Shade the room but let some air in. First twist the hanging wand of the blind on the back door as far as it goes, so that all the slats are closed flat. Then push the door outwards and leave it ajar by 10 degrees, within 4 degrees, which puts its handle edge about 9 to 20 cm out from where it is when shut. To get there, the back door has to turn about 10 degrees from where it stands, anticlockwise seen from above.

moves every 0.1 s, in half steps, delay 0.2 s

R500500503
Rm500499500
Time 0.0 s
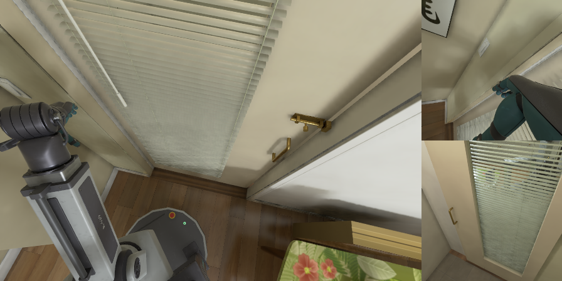C565 R397635319500600499447500585093t515490622i521603619m504605623r487605619l472601598e418604281

Ri498500500m500485501r500493502l500498501
Ri496500500m500461494r500464501l501481507
Ri495500500m501443477r501442485l504457503
Rm502450466r503441464l509440481
Rm502472471r504464462l509453467
Rm501490485r503485473
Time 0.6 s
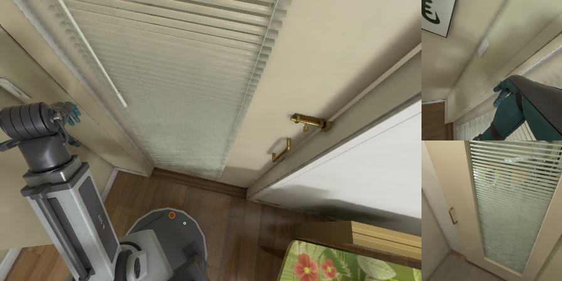C565 R397635319500600500447500585074t515490622i517603619m505554610r487556614l474569605e418604281

Rm501497494l502495489
Rm500499498r500499495l502499498
R497504503l501499497
R497514503r500500498l501499498e500514500
R500528503l501500498e500528500
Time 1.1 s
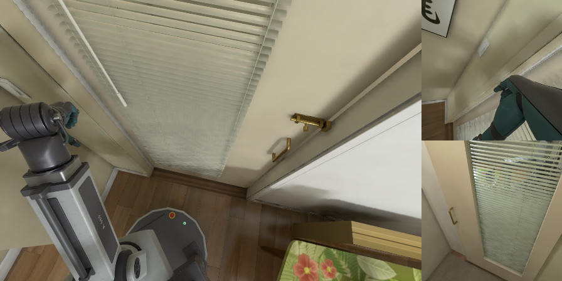C565 R397635319500600500447500585065t515490622i516603619m506536587r491532580l481533574e418604281

R500540503l501500499e500540500
R500550503e500548500
R497556503e500552500
R497550503e500548500
R500542503e500542500
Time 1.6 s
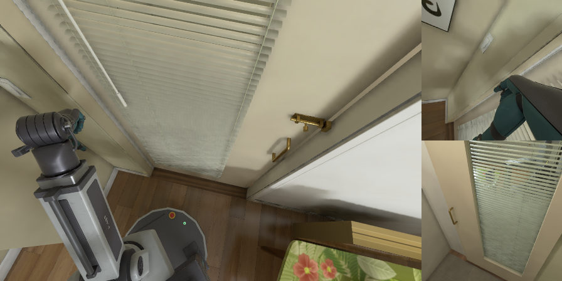C565 R397645319500600499447500585065t515490622i516603619m506536587r491532578l481532571e418613281

R500540503e500538500
R500538503e500538500
R499540502e500538500
R499542502e500542500
R499542504e499542502
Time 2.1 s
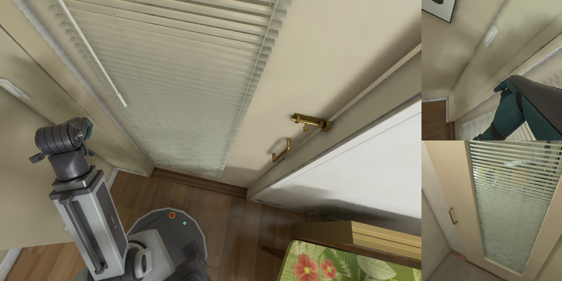C565 R397657319500600500447500585065t515490622i516603619m506536587r491532578l481532571e418625281

R499542504e499542502
R500542503e500542500
R499536502e500536500
R499524502e500524500
Re500510500
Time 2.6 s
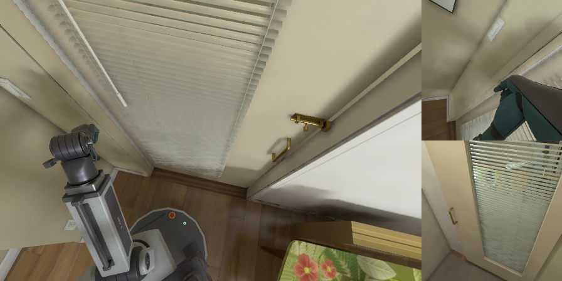C565 R397668319500600500447500585065t515490622i516603619m506536587r491532578l481532571e418636281

hold
hold
hold
hold
R506500512505494497500t500502500i500498501
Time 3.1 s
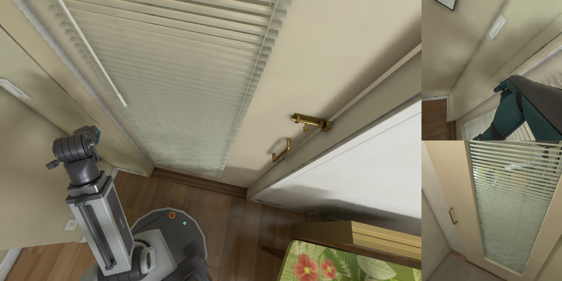C565 R397670319500600500447500585065t515490622i516603619m506536587r491532578l481532571e418639281

R511496522512486494500t500506500i499495501
R517494529518480491500t500509500i499493502
R520490532522478489500t500510500i500491502
R520486532526478487500t500510500
R520486532527478489500t500511500i500493502
R519484528527478489500t500511500i500495501
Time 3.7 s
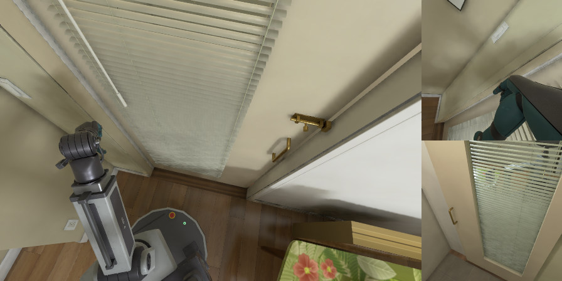C565 R401668324505599512436494577052t515499622i515596621m506536587r491532578l481532571e421639283

R521482525527480486500t500509500i500493501
R521482522527480486500t500506500i500491501
R522482523527480486500t500504500i500490501
R521482522526480487500t500504500i500489500
R521482519526480487500t500504500i500490500
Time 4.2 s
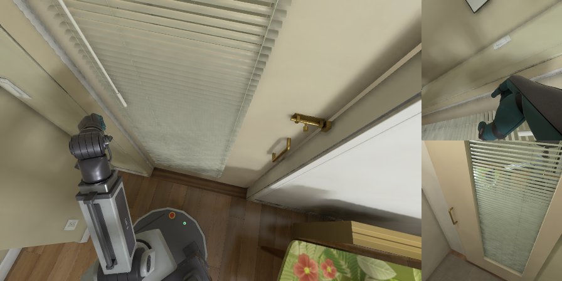C565 R407663332511592538421485559032t515514622i516585623m506536587r491532578l481532571e426639283

R522482518527480486500t500505500
R522484518527478486500t500506500i499494500
R522484518525478485500t500507500i500494500
R523484516524478486500t500507500
R524484514524478486500t500504500
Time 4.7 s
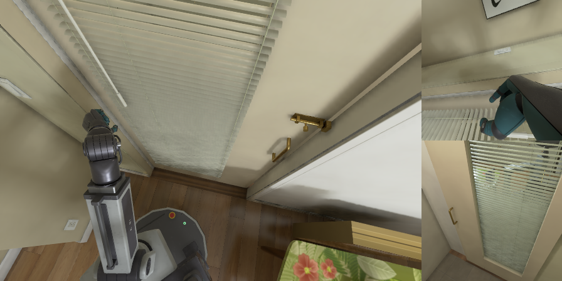C565 R412658338512578562409483538018t515521622i515571623m506536587r491532578l481532571e433640282

R524484514524478483500t500501500i500498500
R523484516522478482500t501507498i501491499m500500498r500499498l501500498
R521486515521478484500t500503500i499500500m500500499r500499500l501500500
R521488512517482485500
R515490510513486487500m500500501
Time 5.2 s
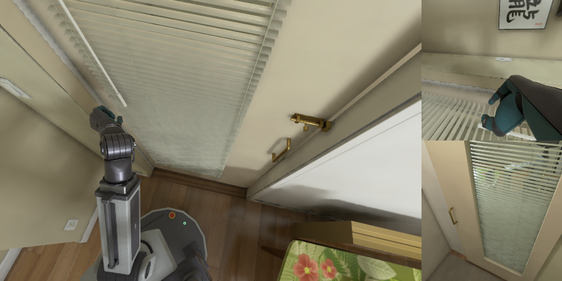C565 R419652342507560580402491515007t515528622i516564622m506536587r491532578l481532571e441640283

R509494508509490492500i500502500
R503498505505494497500r500500499
R502500504501496498500
R500500503
hold
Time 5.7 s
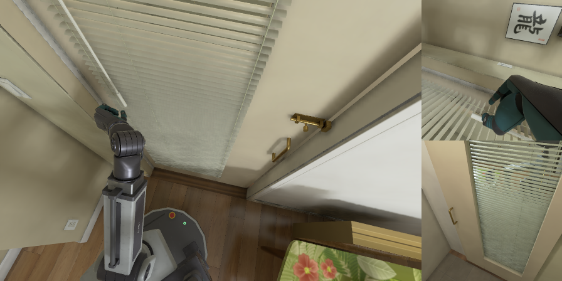C565 R422650344501550587400499502007t515529622i515566623m506536587r492531579l482532571e446640285

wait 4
R497502503
hold
hold
hold
R506500518500488500500
R515498533500476500500
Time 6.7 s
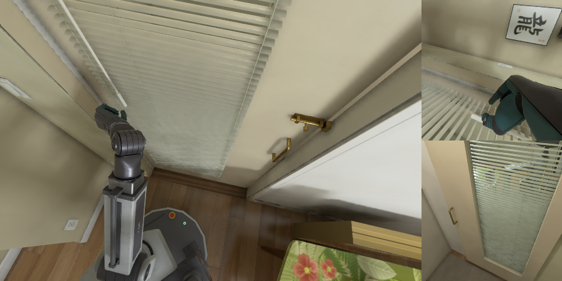C565 R422650344501550587400500501007t515529622i515566623m506536587r492531578l482532571e446640286

R517498537500472500500
R512500536500470500500
R506500533500470500500
R502500530500472500500
R501502521500478500500
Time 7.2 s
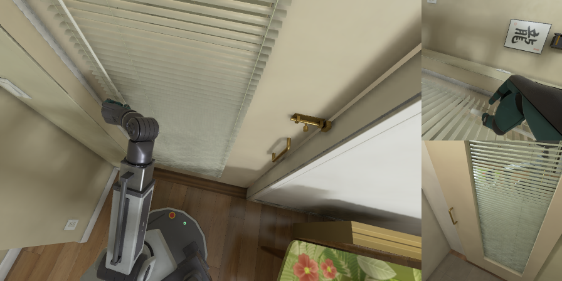C565 R425649351484550585402500481007t515529622i515566623m506536587r492531578l482532571e454638297

R500502513500484500500
hold
hold
hold
hold
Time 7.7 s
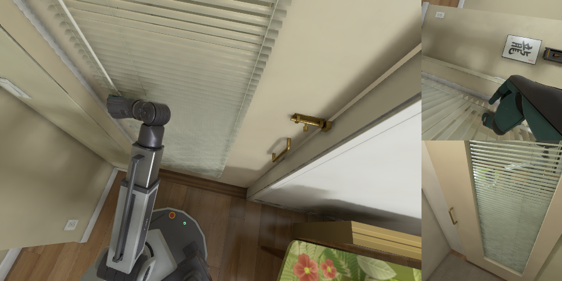C565 R425649355469550581407500464007t515529622i515566623m506536587r492531578l482532571e460637308

hold
R496500512498496499500t500505499i500501500
R495500522498492499500t500506500i500499500
R494500523500492500500
R496500517t500504500
R497502510500498500500t500502500i500499500
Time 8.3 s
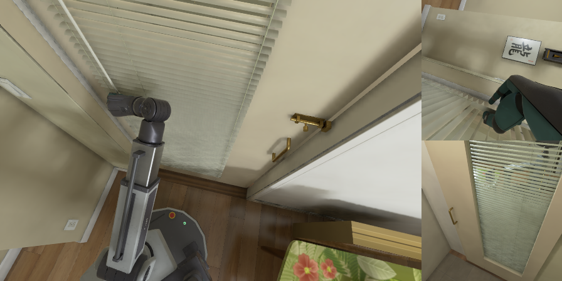C565 R424649358466550580408500461002t515534622i515566623m506536587r492531578l482532571e460637311

Rt499499500i500499500
Rt499498500i500499500
Ri500498500
Ri500497499
Ri501496499
Ri500499500
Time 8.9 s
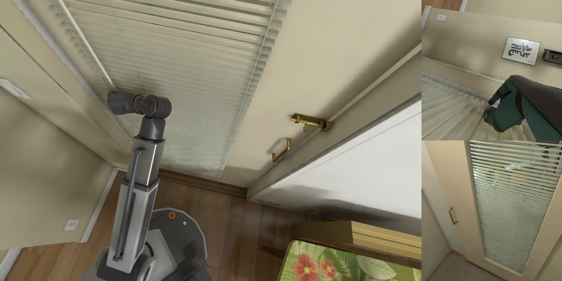C565 R424649359465550579409500459000t515535622i516564622m506536587r492531578l482532571e460637313

Ri499503501
hold
Ri500499500
Ri501496499
Ri501495499
R497500503500502500500
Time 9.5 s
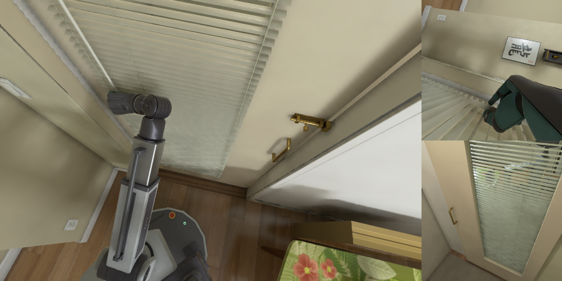C565 R424649359465550579409500459000t516535622i516563622m506536587r492531578l482532571e460637313

R497500503500508500500t500507498i500499500m500500499l501501499
R496500502500516500500t502523489i503482494m500499496r500499497l501500497
R494500501500526500500t505536479i506467484m500498496r500499496l502499496
R493500499500532500500t506537476i507462480m500498496r500499496l502499496
R491500498500538500500t506539475i508461479m500498496r500499496l502499496
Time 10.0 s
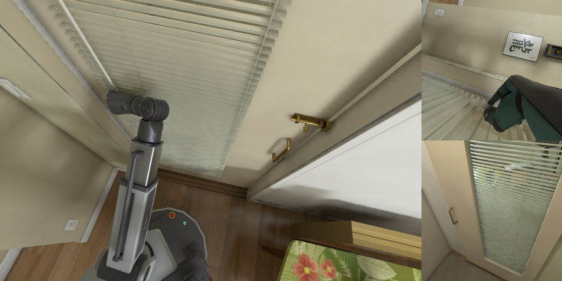C565 R424649359472550582405500467000t516538621i517560622m506536584r492531577l482532569e459637311

R490500500500540500500m501498496r500499496l501499496
R490500500500540500500m501499496r500499496l501499496
R492500501500538500500t507540474m500499496r500499496l501500496
R492500501501540498500m500499496r500499496
R490500502501540498500m500499496r500499496l500500498
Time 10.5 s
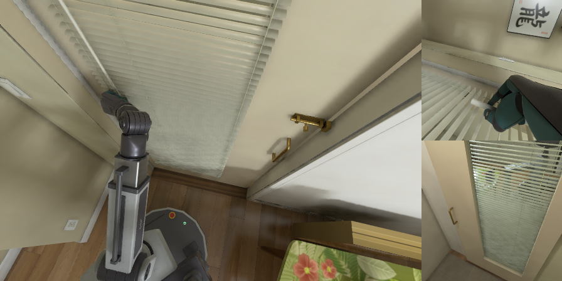C565 R424649359502550586400500502000t515538621i516558622m507533579r492529571l484530562e448638300

R490500502500540500500m500499496r500499496l500500498
R490498502500538500500m500499496r500500496
R490500502500538500500
R489500504500540500500t507540473m500500497l500501499
R489498504501540498500
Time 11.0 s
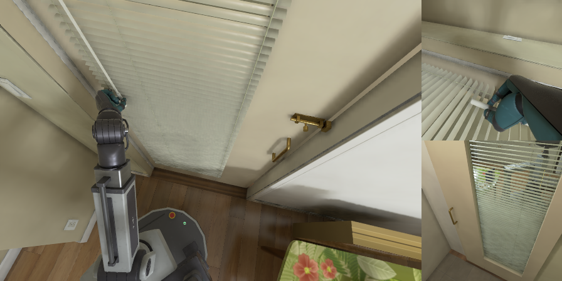C565 R423649359533550580407500538000t515538621i516558622m507532573r492528566l483530558e434639293

R489500504501540498500m500501498r500501497
R491500505500540500500
R491498505500538500500
R489498507500536500500
R491500505500530500500
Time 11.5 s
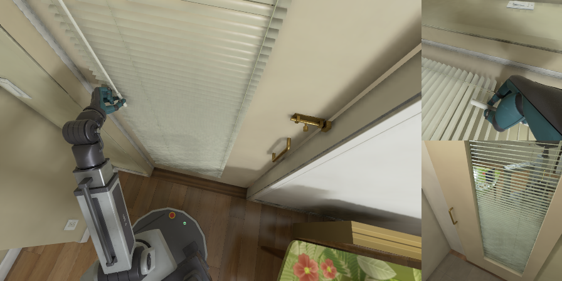C565 R423649359560550563428500569000t515538621i516558621m507533570r492529564l483531556e419639292

R492500504500520500500
R495500503500510500500
R495500503
hold
hold
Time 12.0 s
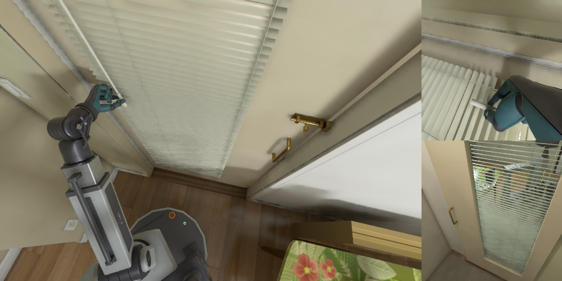C565 R423649359571550550443500582000t515538621i516558621m507533570r492529564l483531556e410638295

R494500501500498500500t503523489i503480492r500500499
R494500501500496500500t501500500i500499500r500500499
R493502499498492499500t499499500i496500500r499500500
R494500498498486499500i492502500r499500500
R498500496500476500500t500501499r500500499
R499500494500470500500i499502500r501500500
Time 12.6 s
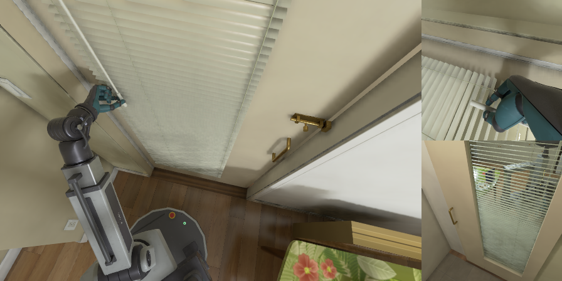C565 R422649359569550552440500580000t515534622i519558622m507533570r492529564l483531556e410639295

R502500494500464500500t500497499i499505501m500500501
R504500495499462502500t500493499i499507501m500501507r499501507l500500502
R507502498499462502500t500494500m500502507r499501506l500500509
R508502499500462500500t500497500m500501506r499501509l500500510
R508500499500460500500t500500501m500500508r500501503l500500507
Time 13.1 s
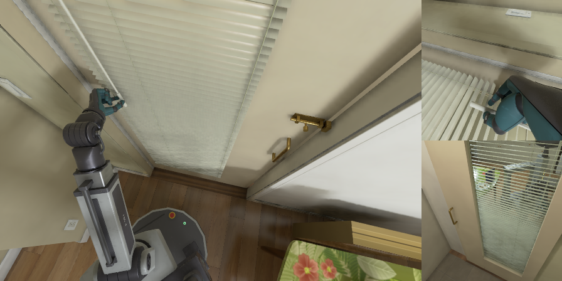C565 R421649358552550570420500559002t515531621i516563622m507533572r493529566l483531557e421639291

R508500499499460502500m500501507r500501503l500500504
R507500501499462502500m500501506r499501503
R506502502500462500500m499502504l500501503
R506502502500462500500m499502503r500500502
R507502503499460502500r500500501l500501502
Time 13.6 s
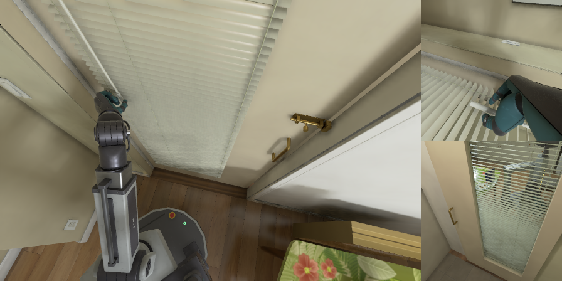C565 R423649357523550584404500527007t515529622i515566623m507535584r492531576l482531567e437639292

R507502503497460500500l500501502
R506502505498462499500
R505500504500462500500
R505502504499462502500
R506502505497462500500
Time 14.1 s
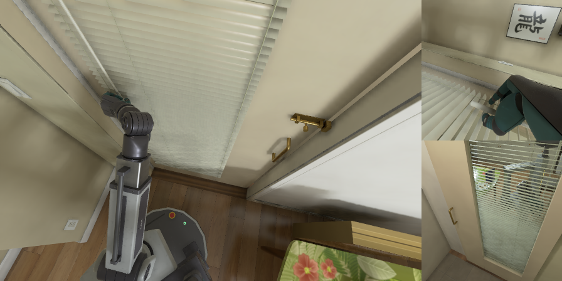C565 R424649357492550586400500490008t515529622i515566623m506536586r491531578l482532570e451638300

R505502507498464499500
R501500506500476500500
hold
hold
R499502502
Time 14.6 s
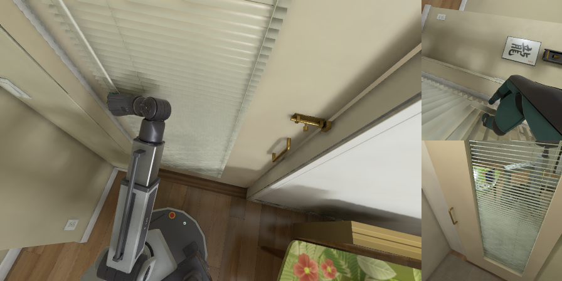C565 R424649357465550579409500459008t515529622i515566623m506536586r491531578l482532570e460637312

Rt500503500i500498500
R498502506t501506500i501495499
R497500510t500506500i501495499
R497500510t500505500i500498500
R498502509t500504500i500502501
Rt500499500
